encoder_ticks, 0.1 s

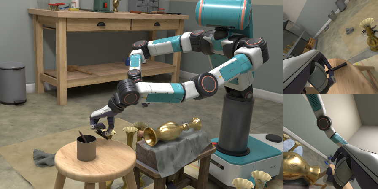R joints 96 53 -96 110 -12 15 74, 581 -7 537, 20 60 -78, 14 76 63, 7, tips 18 29 104, 18 66 105, 6 36 87, -9 31 78, -19 32 71. L joints 91 8 -26 34 53 -66 -59, 857 116 485, 14 8 -99, -51 86 0, 0, tips 18 -39 104, 19 -56 103, 7 -33 76, -8 -29 69, -18 -31 61. Torso joints 18. Camera 1311 1176 984, -49 -83 -27, -87 49 5
3142,2653,956,3298,1913,2215,2889,7,18,29,104,18,66,105,6,36,87,-9,31,78,-19,32,71,3083,2135,1747,2436,2646,1301,1372,0,18,-39,104,19,-56,103,7,-33,76,-8,-29,69,-18,-31,61,18

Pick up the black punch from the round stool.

3142,2653,956,3298,1913,2215,2889,8,18,29,104,18,66,105,6,36,87,-8,31,78,-18,33,71,3087,2139,1748,2448,2645,1288,1381,0,18,-41,103,20,-54,102,6,-33,77,-9,-29,68,-17,-31,62,18
